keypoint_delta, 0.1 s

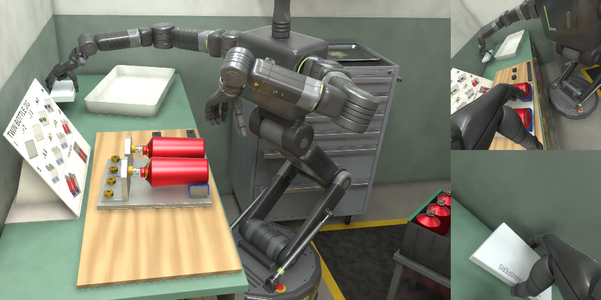R -632 668 1762, -7 98 16, -98 -4 -20, 84, tips 15 -2 124, 24 97 125, 6 97 125, -10 43 56, -22 42 51. L 42 514 1134, 19 98 2, 49 -8 -87, 96, tips 15 12 123, 21 -106 124, 4 -106 125, -13 -107 122, -28 -104 102. Base. Camera 762, 2 46 89, 100 -5 0

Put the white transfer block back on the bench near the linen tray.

R491508519487499496516501504t500532499i499484501m500484499r500500500l500500500 L500500500t500500501i500500500m500500500r500500500l500500500 B500500500
